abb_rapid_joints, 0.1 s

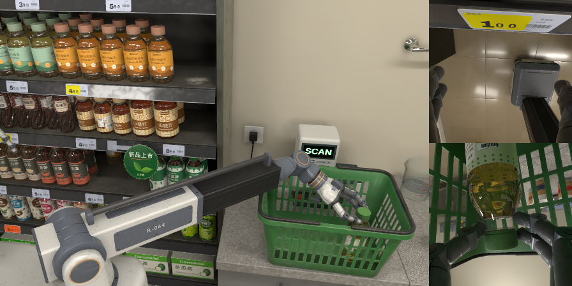R joints 48 86 250 -57 -63 -7, 425 -867 172, -29 -81 -51, 93 -37 7, 32, tips 0 -25 145, 12 23 146, -12 26 147. L joints 27 104 137 0 -105 63, 532 414 239, 0 0 -100, 0 -100 0, 126, tips 0 75 145, 12 -74 147, -12 -74 147. Torso joints 715. Camera -427 -553 915, 85 13 -52, 15 -99 -1
T_ROB_R: MoveAbsJ [48.4,86.0,250.2,-57.3,-63.3,-7.5], vmax, fine, tool0;
T_ROB_R: g_MoveTo 32.5;
T_ROB_R: Set_thumb [0.0,-25.1,145.2];
T_ROB_R: Set_index [11.5,22.7,145.9];
T_ROB_R: Set_middle [-11.5,26.3,146.6];
T_ROB_L: MoveAbsJ [27.0,104.5,137.2,0.0,-104.5,63.0], vmax, fine, tool0;
T_ROB_L: g_MoveTo 126.1;
T_ROB_L: Set_thumb [0.0,75.2,145.4];
T_ROB_L: Set_index [11.5,-74.1,146.5];
T_ROB_L: Set_middle [-11.5,-74.1,146.5];
Set_torso [715.1];

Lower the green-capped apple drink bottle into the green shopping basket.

T_ROB_R: MoveAbsJ [48.1,86.0,245.9,-57.2,-63.6,-7.3], vmax, fine, tool0;
T_ROB_R: g_MoveTo 43.5;
T_ROB_R: Set_thumb [0.0,-33.6,145.2];
T_ROB_R: Set_index [11.5,31.7,145.9];
T_ROB_R: Set_middle [-11.5,33.9,146.6];
